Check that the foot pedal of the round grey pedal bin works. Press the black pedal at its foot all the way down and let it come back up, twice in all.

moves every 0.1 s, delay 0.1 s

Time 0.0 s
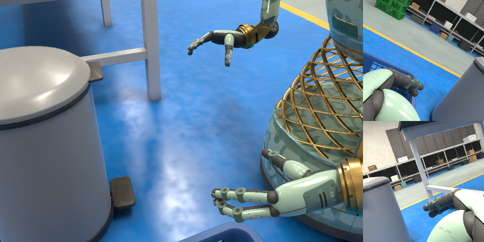C535 R517591450456534417410480540081t513490603i518589604m503590605e564536500 L521581334439530573573485567081t513510603i518411604m503411605e570515311

hold
Rt506503501i500503499m500501500
Rt531522501i501508497m500508499
Rt548548489i503521488m500521494
Rt542569472i504526481m500528489
Rt509575460i504522481m500525486
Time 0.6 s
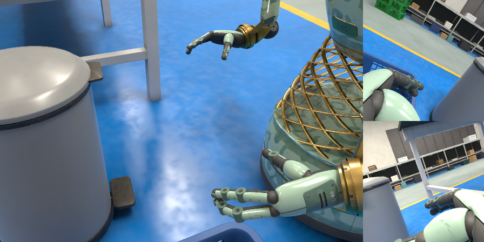C535 R517591450456534417410480540071t553520601i520603597m503604602e564536500 L521581334439530573573485567081t513510603i518411604m503411605e570515311

Rt487555468i502512488m500518487
Rt484527484i501504496m500508493
Rt490507497i499500500m500501499
Rt496494506i494481514m500478514
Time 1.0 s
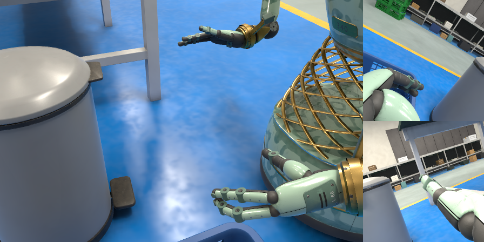C535 R517591450456534417410480540026t554583564i522617586m503626589e564536500 L521581334439530573573485567081t513510603i518411604m503411605e570515311

Rt492482511i492452522m500439513
Rt484470509i494435515m501418483
Rt474463499i498449504m502437460
Rt478471494i500473498m502472462
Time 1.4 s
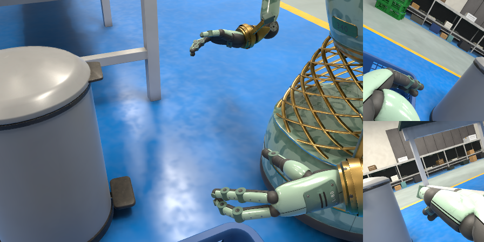C535 R517591450456534417410480540000t542568575i514571608m504564601e564536500 L521581334439530573573485567081t513510603i518411604m503411605e570515311

Rt484481494i500494499
Ri500497499
Rt496497498m500500498
R497494502502500500500t498498499i500496499
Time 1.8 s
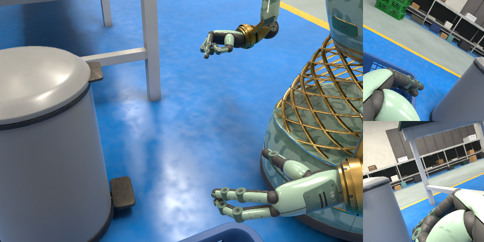C535 R517591450456534417410480540000t519539568i514543605m506536563e564536500 L521581334439530573573485567081t513510603i518411604m503411605e570515311

R491484505505500500500
R486477504507500500500t499499499
R481474500508500500500 L501500500
R478473497509500499500e432463482
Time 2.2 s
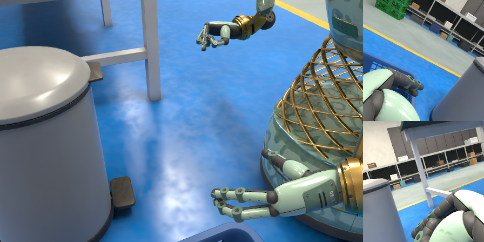C535 R512584451456541420410477538000t518537568i514540605m505537562e549524500 L521581334439530573573485567081t513510603i518411604m503411605e570515311

R473477489510500499500e440467473
R466482480512500500500
R467491471513500500500e479487484
R470501466513500500500e483501487
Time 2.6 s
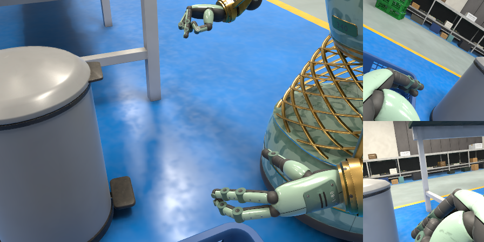C535 R499576445457554428410473533000t518537567i514540605m505537562e530513490 L521581334439530573573485567081t513510603i518411604m503411605e570515311

R473509464512500500500e476511479
R475515463512500500500e468512465 Le499501500
R478519462513499500500
R480521462513500499500
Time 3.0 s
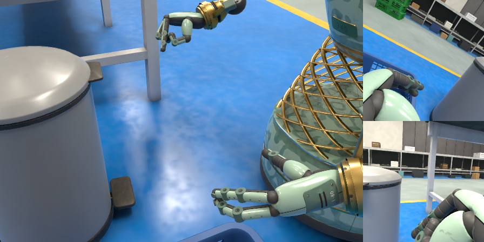C535 R489580431457566438410468528000t518537567i514540605m505537562e521516481 L521581334439530573573485567081t513510603i518411604m503411605e570515311

R481522463512500499500
R482523464512500500500
R482525465512500500500
R482526465512500499500
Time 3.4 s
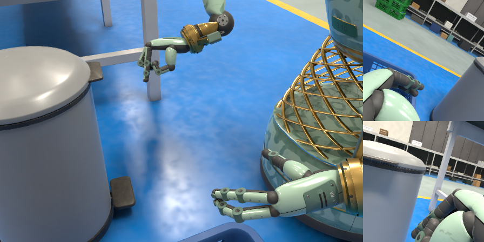C535 R480592413458578453409464520000t518537567i514540605m505537562e510524455 L521581334439530573573485567081t513510603i518411604m503411605e570515311

R483525469512500499500
R484523474510500499500
R487518481508500499500
R490513488506500500500
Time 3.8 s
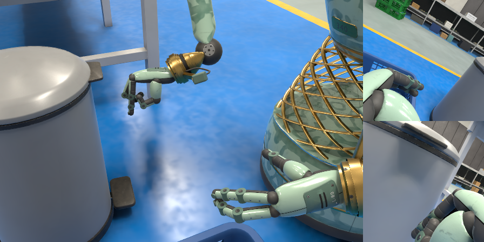C535 R473603400460585467408462514000t518537567i514540605m505537562e511531440 L521581334439530573573485567081t513510603i518411604m503411605e570515311

R494507495
hold
R499500501
hold
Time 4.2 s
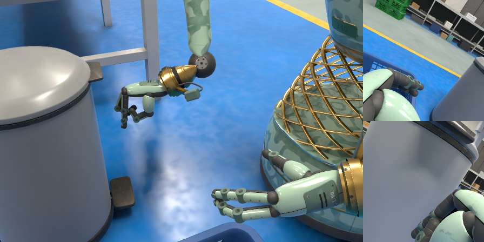C535 R471606398460587470408462512000t518537567i514540605m505537562e512532438 L521581334439530573573485567081t513510603i518411604m503411605e570515311

hold
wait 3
R500500502
hold
hold
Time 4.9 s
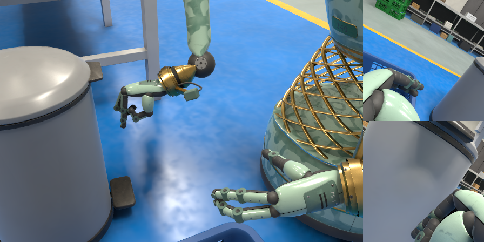C535 R470606398460586470409462512000t518537567i514540605m505537562e512532438 L521581334439530573573485567081t513510603i518411604m503411605e570515311

hold
R501501500 L500501500
R500505500e500507500 L500506500e500507500
R500512500e500514501 L500512501e500514500
R500519500e500520500 L500518501e499519500
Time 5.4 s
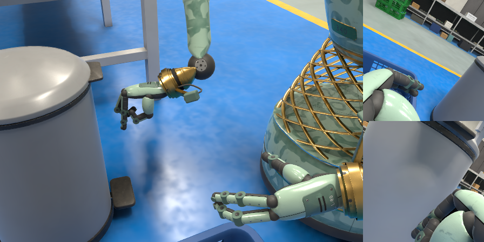C535 R470608398460586470409462513000t518537567i514540605m505537562e512533438 L521584333439530573573485567081t513510603i518411604m503411605e570516311

R500524500e501524499 L500523500e499525501
R501527500e502527498 L501527500e499528501
R501525501e502525499 L501525501e499526501
R500520501e500521500 L500519501e499521501
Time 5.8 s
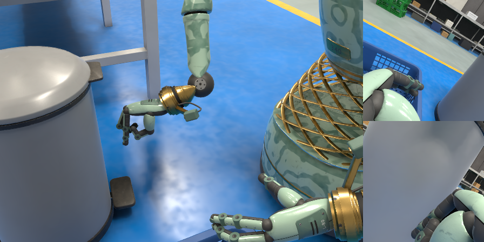C535 R470619398460586470409462512000t518537567i514540605m505537562e512544438 L521594334439530573573485567081t513510603i518411604m503411605e570526311

R500519501e500520500 L500519500e499520501
R500520500e500521500 L500520500e499521500
R500520500e500521500 L500520500e500522500
R500521500e500522500 L501521500e500522500
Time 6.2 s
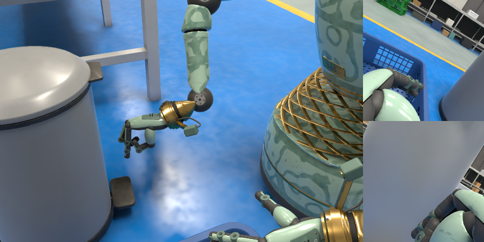C535 R470628398460586470409462512000t518537567i514540605m505537562e512553438 L521603334439530573573485567081t513510603i518411604m503411605e570535312

R500522501e500522500 L501521501e499523500
R501520500e500521500 L500520501e499521500
R501516500e499517501 L500516500e500517500
R500510500e499511501 L500509500e501511500
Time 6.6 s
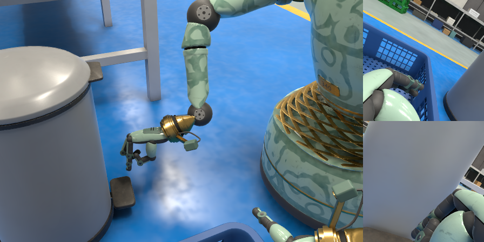C535 R470638398460586470409462513000t518537567i514540605m505537562e512564438 L521613334439530573573485567081t513510603i518411604m503411605e570547311

R500503500e500505501
hold
hold
hold
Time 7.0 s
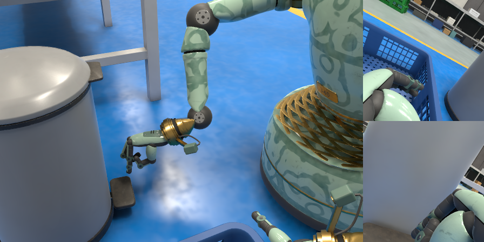C535 R470639398460586470409462512000t518537567i514540605m505537562e512565438 L521614334439530573573485567081t513510603i518411604m503411605e570547311

hold
R496505498
R491510496
R491514496
R493515497
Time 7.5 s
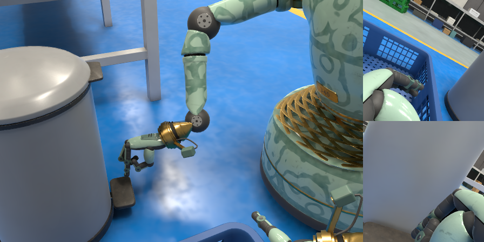C535 R468641397460586470409462512000t518537567i514540605m505537562e513567437 L521614334439530573573485567081t513510603i518411604m503411605e570547311

R496515499
R499515500
R500513500
R502514500501500499500
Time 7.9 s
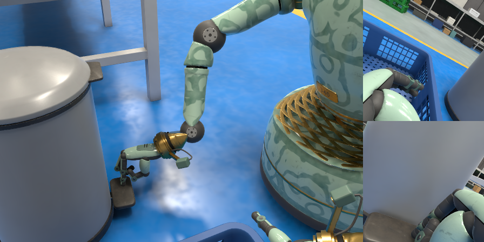C535 R466647396459586470409461513000t518537567i515539604m505537562e516574434 L521614334439530573573485567081t513510603i518411604m503411605e570547311

R502519500
R500500500499500500500i500502501
hold
hold
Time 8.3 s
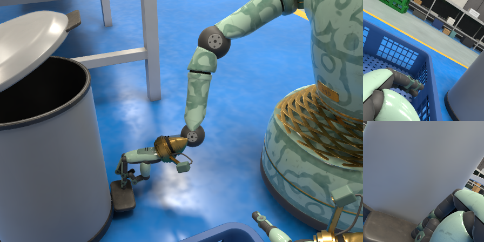C535 R466649396459586470409461513000t518537567i514540605m505537562e517576433 L521614334439530573573485567081t513510603i518411604m503411605e570548312

R500498501500500500500
hold
R501501500
R501501500i499501500
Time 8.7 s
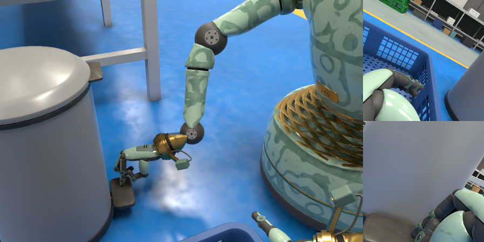C535 R466647396458586470409460513000t518537567i515540604m505537562e516574434 L521614334439530573573485567081t513510603i518411604m503411605e570547311

R501500500
R502502501i499501500
R502503501501500499500i499502501
R502504500
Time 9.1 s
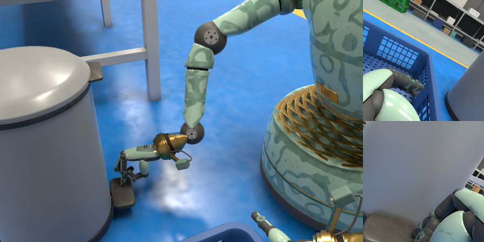C535 R466647396458586470409460513000t518537567i515540604m505537562e516574434 L521614334439530573573485567081t513510603i518411604m503411605e570547311

R502506501
R502508501
R501509501
R501509501500500498500
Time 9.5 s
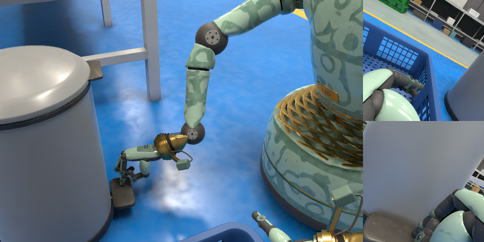C535 R466647396458586471409460513000t518537567i514541605m505537562e517574433 L521614334439530573573485567081t513510603i518411604m503411605e570547311

R501509501
R501509501i499500500
hold
R502508501
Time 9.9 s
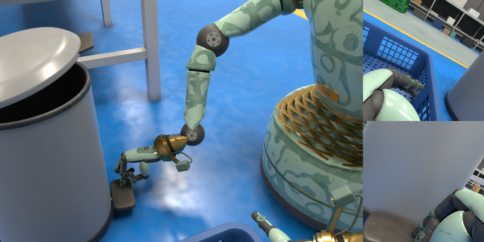C535 R466649396459586470409461513000t518537567i514541605m505537562e517575433 L521614334439530573573485567081t513510603i518411604m503411605e570547312

R501509501i500499500
R501509501
R502510501
R502510500
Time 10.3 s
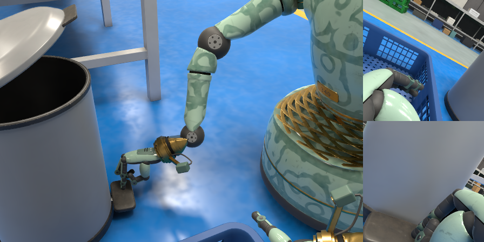C535 R466650396459586470409461513000t518537567i514540605m505537562e518577433 L521614334439530573573485567081t513510603i518411604m503411605e570547312

R502511500
R502511501
R502512501
R502512501
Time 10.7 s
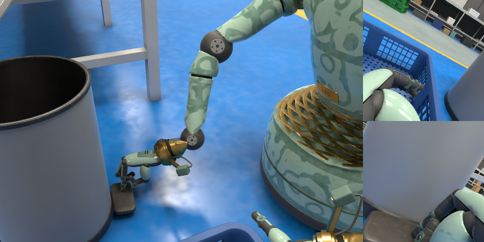C535 R466652396459586470409461513000t518537567i514541605m505537562e520579432 L521614334439530573573485567081t513510603i518411604m503411605e570547312

R502511501
R501510501
R501510501i500498499
hold
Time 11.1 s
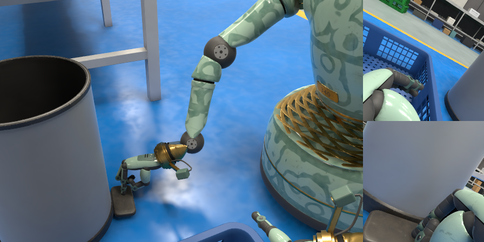C535 R466654396458586470409461513000t518537567i514540605m505537562e522582431 L521614334439530573573485567081t513510603i518411604m503411605e570547312

R504512501i500499500
hold
R500502500500500500500i500498499
Ri500499500
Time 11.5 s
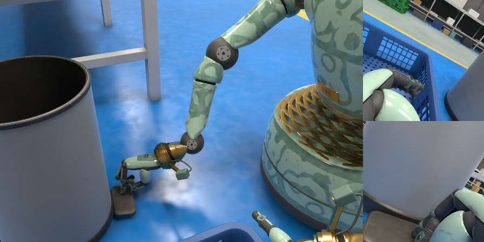C535 R466654396458586470409460513000t518537567i515540604m505537562e522582431 L522614334439530573573485567081t513510603i518411604m503411605e570547312

hold
Ri500499500
Ri499500500
Ri499501500
R502499500500499498500i499502501
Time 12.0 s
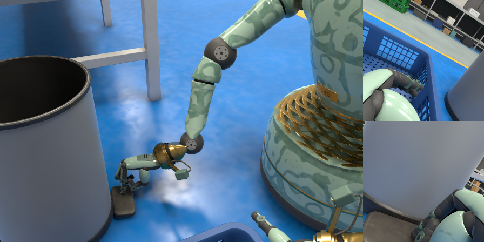C535 R465654396457586470409460513000t518537567i515538604m505537562e522582431 L521614334439530573573485567081t513510603i518411604m503411605e570547311

R504494500500499497500
R503489500
R501486500
R500486501i500501500
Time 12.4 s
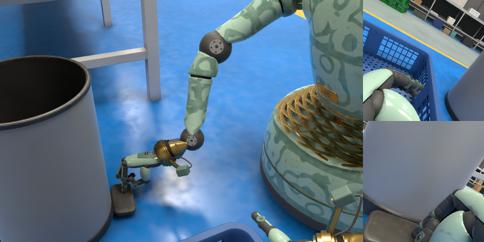C535 R466651396460587470408462512000t518537567i514540605m505537562e518576433 L521614334439530573573485567081t513510603i518411604m503411605e570547311

R500486500
R500487500
R500489500i500500501
R500492500i500499500
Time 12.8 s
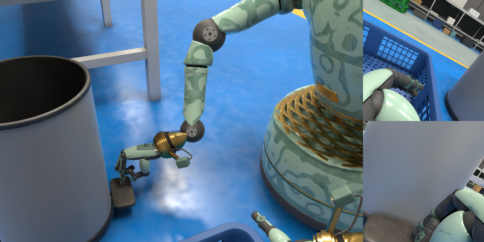C535 R466646396460587470408462512000t518537567i514541605m505537562e515572434 L521614334439530573573485567081t513510603i518411604m503411605e570547311

R500495501
hold
R500500500
R501504500
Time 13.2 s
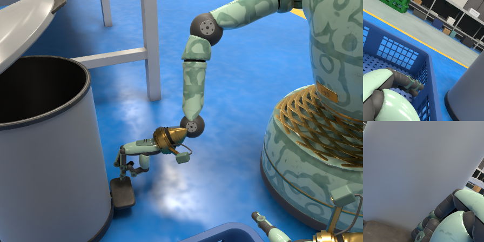C535 R466643396460587470408462512000t518537567i514540605m505537562e514569435 L521614334439530573573485567081t513510603i518411604m503411605e570547311

R501507500
R500508500
R500508500
R500507500
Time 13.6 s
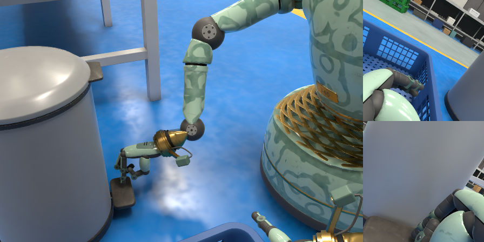C535 R466646396460587470408462513000t518537567i514540604m505537562e516573434 L521614334439530573573485567081t513510603i518411604m503411605e570547311

R501506500
R501507500
R501508500i500501500
R501509500
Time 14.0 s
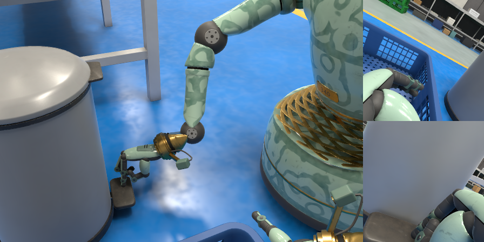C535 R466647396459586470409461513000t518537567i515539604m505537562e517574433 L521614334439530573573485567081t513510603i518411604m503411605e570547311

R501510500
R502510500i500501500
R502509500
R502509500
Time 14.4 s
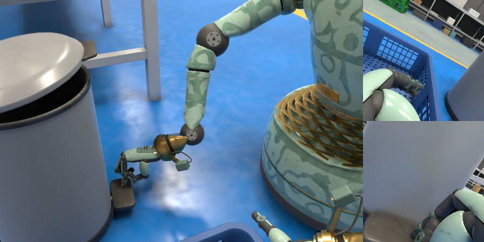C535 R466649396459586470409461513000t518537567i515538604m505537562e517575433 L521614334439530573573485567081t513510603i518411604m503411605e570547312

R502508500
R502508500
R502509500i499502501
R502509500
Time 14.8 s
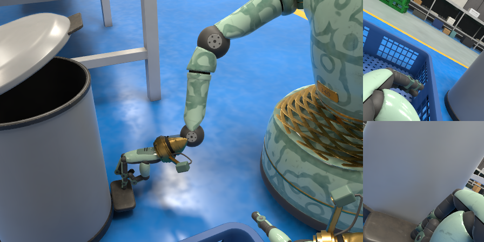C535 R466650396459586470409461513000t518537567i515538604m505537562e518577433 L521614334439530573573485567081t513510603i518411604m503411605e570547311

R502510500i499503501
R501510500i499504501
R501511500
R502511500i499505501
